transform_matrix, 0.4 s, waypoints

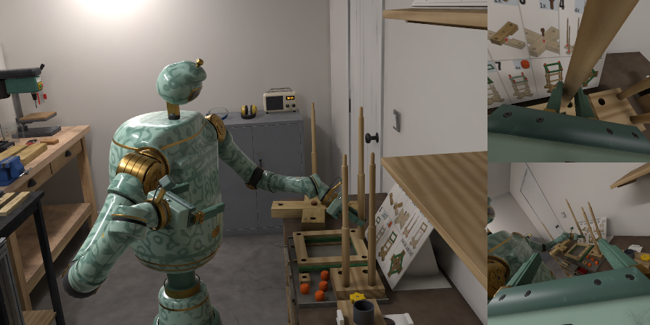R 285 -362 487, 36 93 -7, 90 -37 -23, 110. L 580 279 167, 83 -8 -55, -9 -100 0, 23. Base. Camera 777 -1365 911, -34 89 -30, 94 33 -7
right matrix: 0.243 0.900 0.363 0.285 -0.023 -0.368 0.929 -0.362 0.970 -0.234 -0.069 0.487; gripper: 0.110
left matrix: 0.548 -0.089 0.831 0.580 -0.047 -0.996 -0.076 0.279 0.835 0.002 -0.550 0.167; gripper: 0.023
base: 0.000 0.000 0.000

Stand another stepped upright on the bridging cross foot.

right matrix: 0.242 0.900 0.363 0.285 -0.022 -0.369 0.929 -0.362 0.970 -0.233 -0.070 0.488
left matrix: 0.540 0.229 0.810 0.544 0.121 -0.973 0.194 0.431 0.833 -0.007 -0.553 0.173; gripper: 0.000
